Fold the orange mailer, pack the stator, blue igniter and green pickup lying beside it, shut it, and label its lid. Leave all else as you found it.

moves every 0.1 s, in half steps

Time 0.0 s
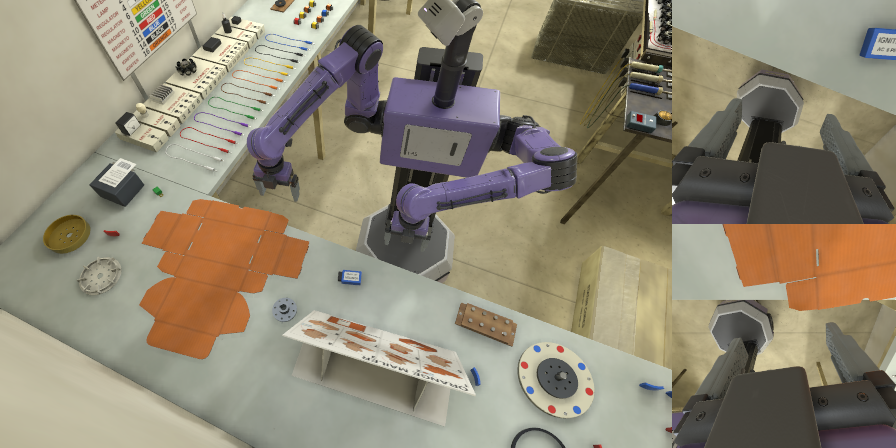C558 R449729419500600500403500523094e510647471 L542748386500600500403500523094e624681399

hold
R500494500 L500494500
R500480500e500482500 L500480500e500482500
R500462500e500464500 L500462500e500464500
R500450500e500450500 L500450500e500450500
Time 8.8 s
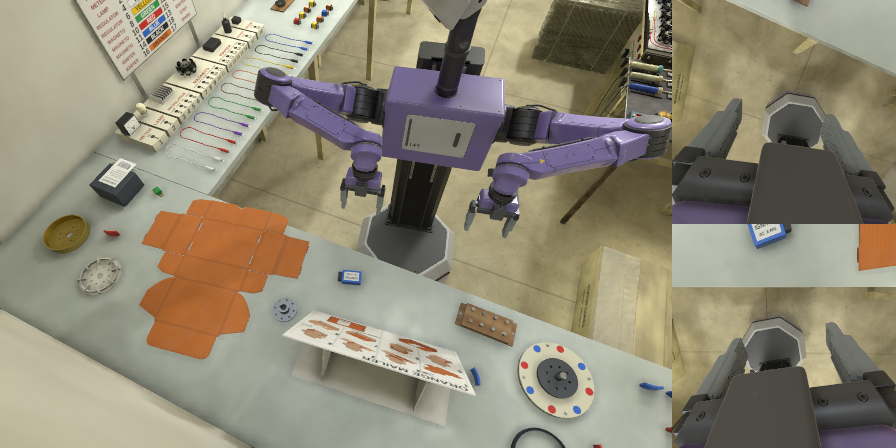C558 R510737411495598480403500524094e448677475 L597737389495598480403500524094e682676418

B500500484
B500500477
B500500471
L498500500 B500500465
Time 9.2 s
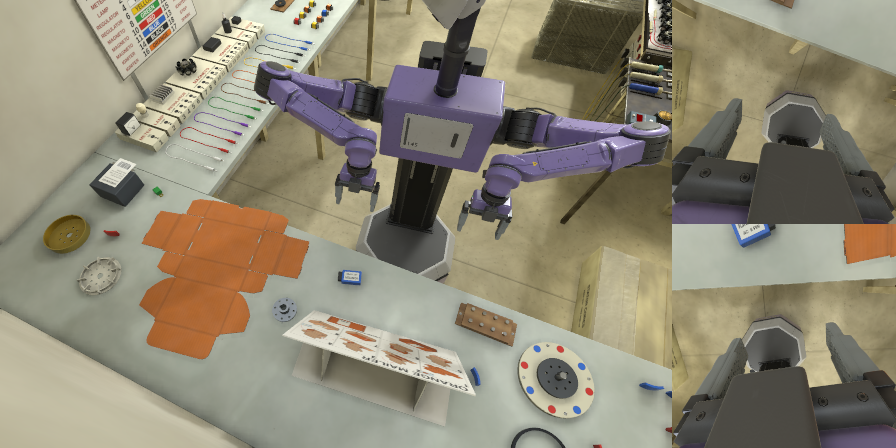C558 R505737415494598480405500530094e447677483 L591737388494598480404500530094e677676411

B500500460
B500500454
B500500448
R498500502 B500500443
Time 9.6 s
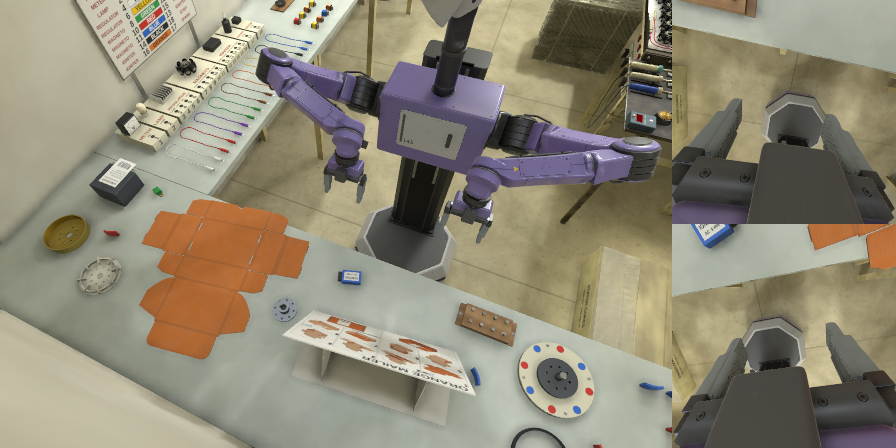C558 R495737425491598481409500542094e447677500 L577737387491598481409500542094e665676399

B500500438
B500500434
B500500429
L498500500 B500500426
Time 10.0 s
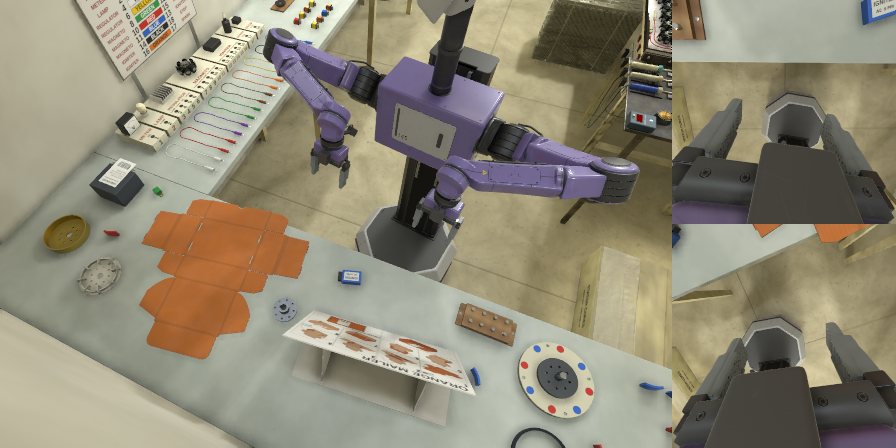C558 R484737442488598483419500559094e451677525 L557737389488598483419500559094e646676384

B500500422
B500500420
B500500417
B500500415
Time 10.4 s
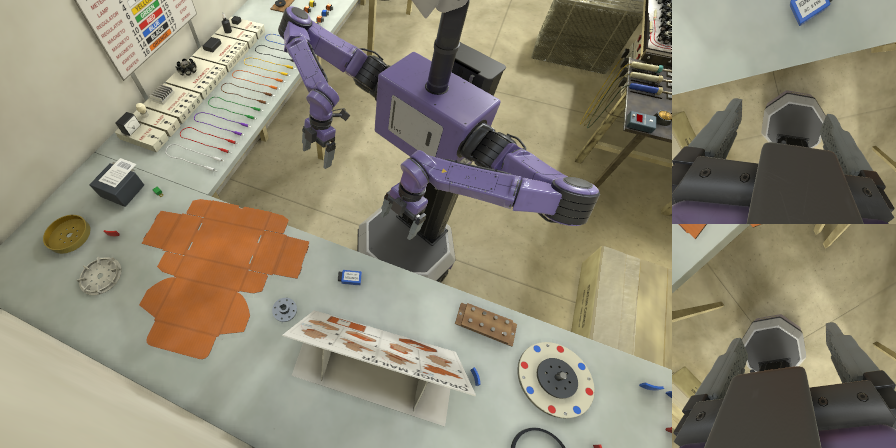C558 R475737465484598486435500576094e462677553 L533737396484598486435500576094e618676370

B500500413
B500500413
B500500412
B500500412
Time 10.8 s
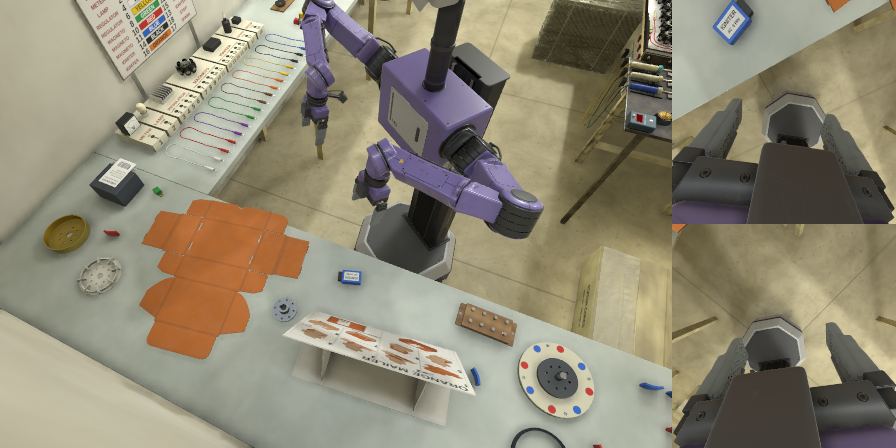C558 R471737492481598491456500590094e481677580 L510737411481598491456500590094e586676364

B500500412
B500500413
B500500414
B500500416
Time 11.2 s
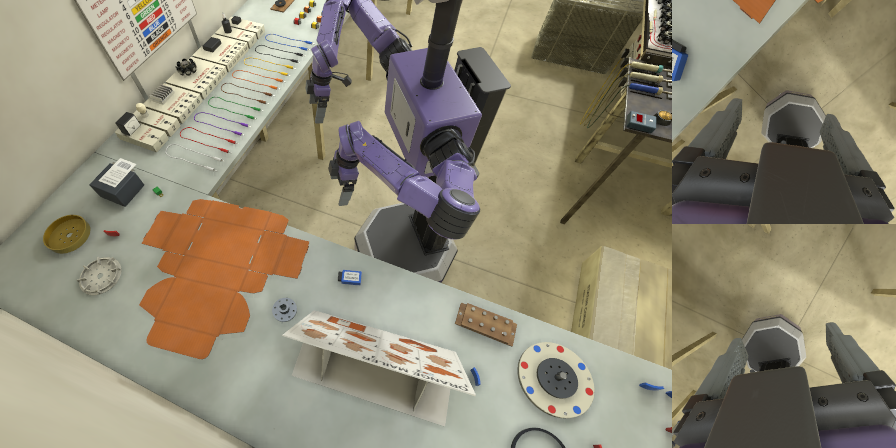C558 R474737518480598496481500598094e507677602 L491737430480598496480500598094e553676366

B500500419
B500500422
B500500425
B500500429
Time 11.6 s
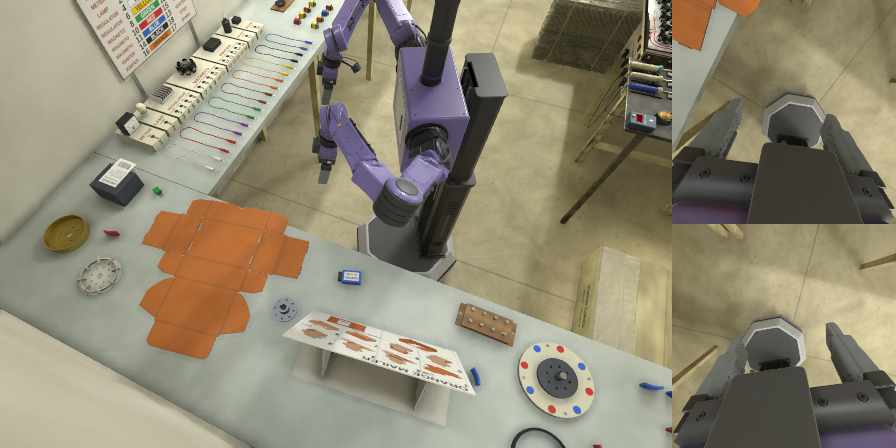C558 R483737541479598500504500600094e534677615 L479737451479598501503500600094e524676375

B500500433
B500500438
B500500442
B500500448
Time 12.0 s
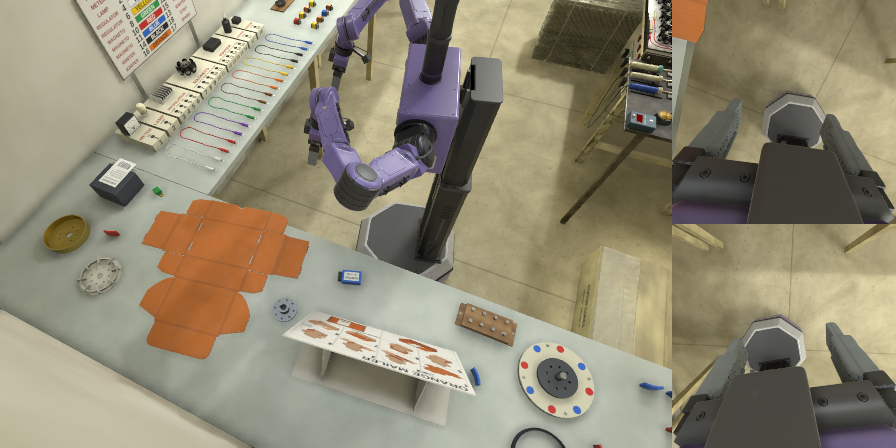C558 R494737558480598504522500598094e557677621 L473737470480598504522500598094e503676386

B500500453
L502498498 B500500459
B500500464
R500498498 B500500471
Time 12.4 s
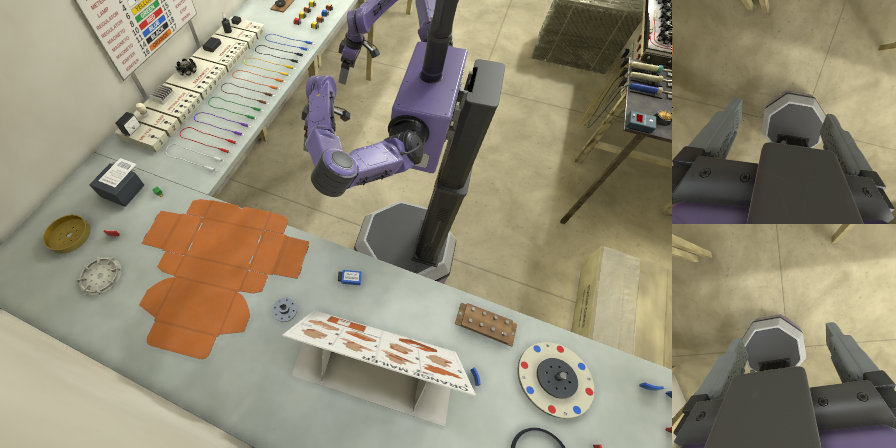C558 R503737568480598507534500594094e574677622 L472737483480598507534500594094e491676396

B500500477
B500500483
R498500498 L500502498 B500500490
hold
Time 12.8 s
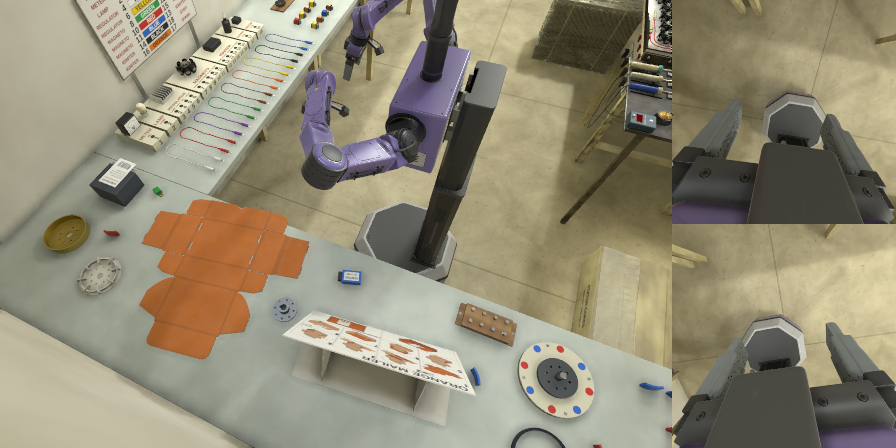C558 R507737572481598508539500592094e580677622 L471737489481598508539500592094e486676401

L500500498 B505500500
B514500500
B523500501
B532500501
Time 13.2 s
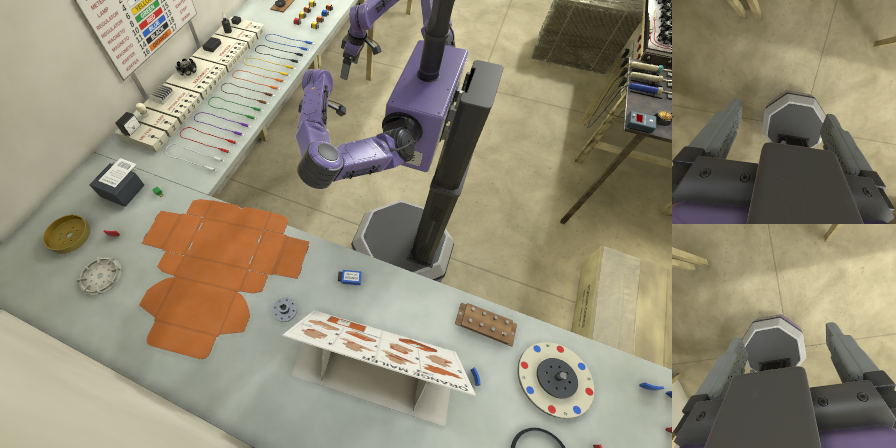C558 R503736573480598508539500592094e576676624 L467736490480598508539500592094e481676403

B541500502
B548500501
B554500502
B560500502
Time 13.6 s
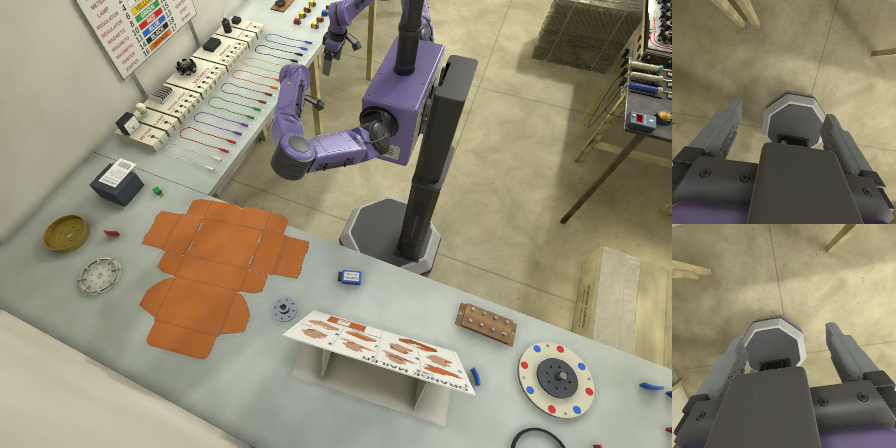C558 R484737581481598508539500592094e557676631 L449737498481598508539500592094e464676410

B565500502
B569500502
B571500502
B572500502
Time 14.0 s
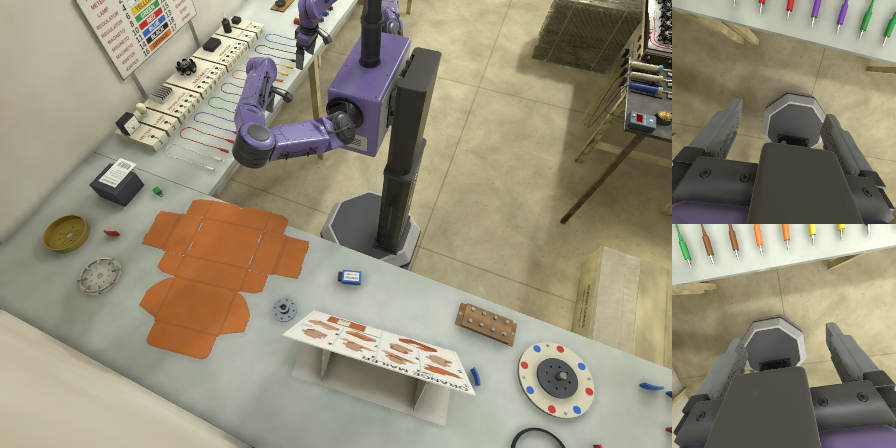C558 R457737591481598508538500592094e530676642 L422737508481598508538500592094e438676420

B571500502
B570500502
B567500502
B564500502
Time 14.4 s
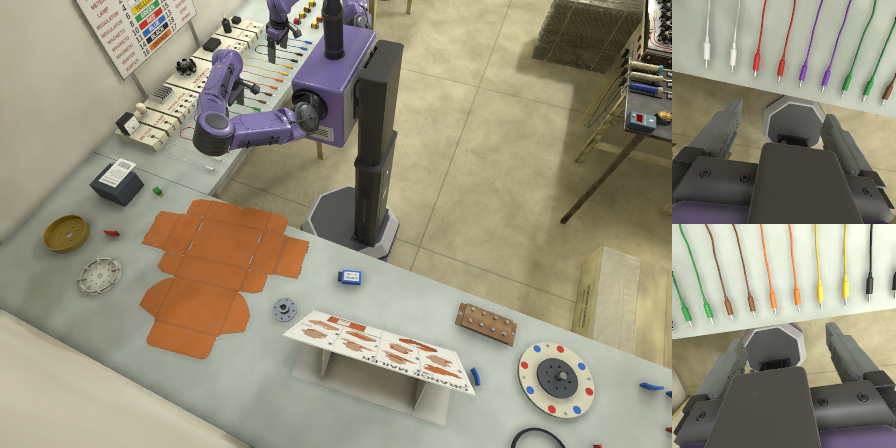C558 R429737602481598508538500592094e502676654 L395737519481598508538500593094e411676431

B559500502
B553500502
B545500501
B537500501
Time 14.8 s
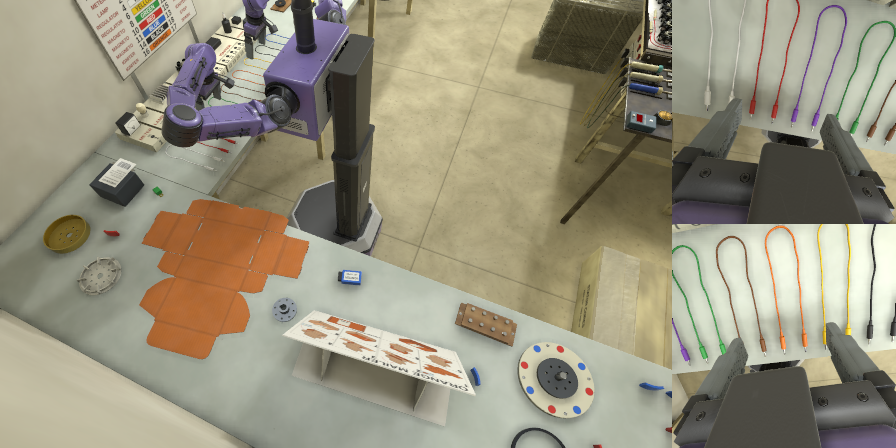C558 R407737610481598508538500593094e480676662 L374737527481598508537500593094e390676439

B529500501
B520500501
B511500500
B503500501
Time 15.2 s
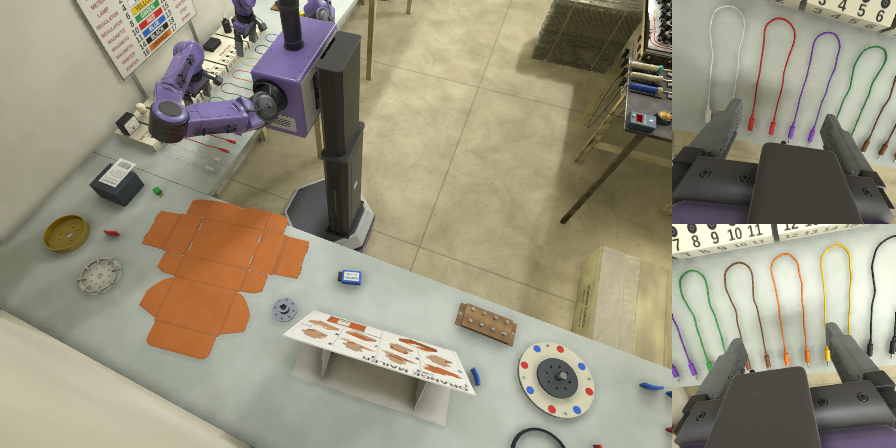C558 R398737614481598507537500593094e471676665 L365737530481598508537500593094e382676442

B500500505
B501500512
B502500520
B503500528
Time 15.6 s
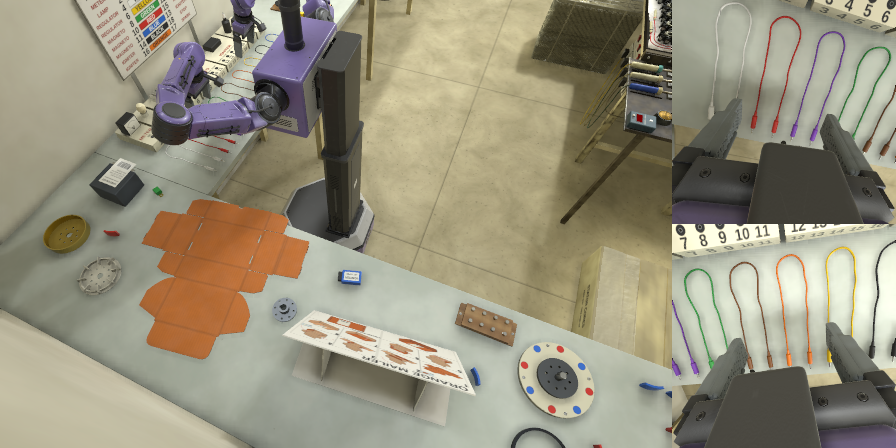C558 R396737611480598507534500594094e467676666 L366737527480598507534500594094e385676440

L496502498 B503500534
R500500498 B504500540
B504500546
L502500498 B505500553
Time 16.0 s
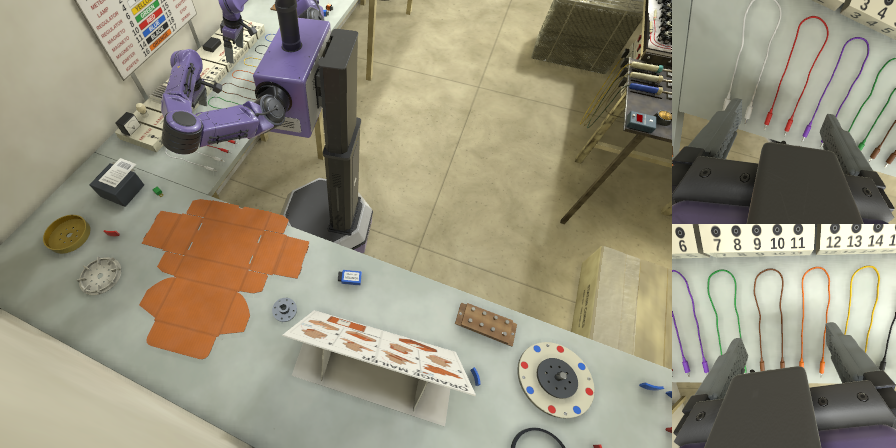C558 R387737603480598505523500597094e451676665 L366737515480598505523500597094e395676431

R498500498 B506500558
B506501563
R500500498500498500500 B507501568
B507501572
